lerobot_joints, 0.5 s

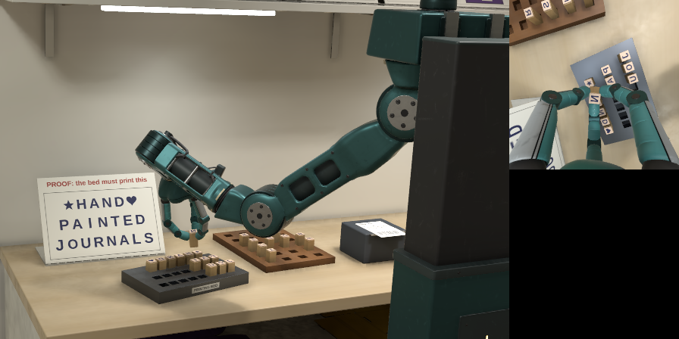R joints -43 43 74 -59 -107 -126, 518 233 101, 6 -31 -95, -76 60 -24, 17, tips 0 -16 152, 16 9 152, -14 8 152. Torso joints 623. Base. Camera -1148 892 649, 88 -42 -22, -42 -90 5
{"j1.pos": -43.1, "j2.pos": 43.2, "j3.pos": 74.5, "j4.pos": -59.1, "j5.pos": -107.0, "j6.pos": -126.3, "grip.pos": 12, "thumb_x.pos": 0.0, "thumb_y.pos": -15.8, "thumb_z.pos": 151.8, "index_x.pos": 15.9, "index_y.pos": 9.2, "index_z.pos": 151.8, "middle_x.pos": -14.2, "middle_y.pos": 8.2, "middle_z.pos": 151.5, "t1.pos": 622.6, "forward.pos": 0.0, "left.pos": 0.0, "turn_left.pos": 0.0}

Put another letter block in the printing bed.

{"j1.pos": -47.2, "j2.pos": 40.9, "j3.pos": 79.6, "j4.pos": -48.4, "j5.pos": -104.3, "j6.pos": -146.8, "grip.pos": 1, "thumb_x.pos": 0.0, "thumb_y.pos": -12.4, "thumb_z.pos": 150.4, "index_x.pos": 9.4, "index_y.pos": 4.7, "index_z.pos": 149.0, "middle_x.pos": -9.8, "middle_y.pos": 7.3, "middle_z.pos": 150.3, "t1.pos": 622.6, "forward.pos": 0.0, "left.pos": 0.0, "turn_left.pos": 0.0}
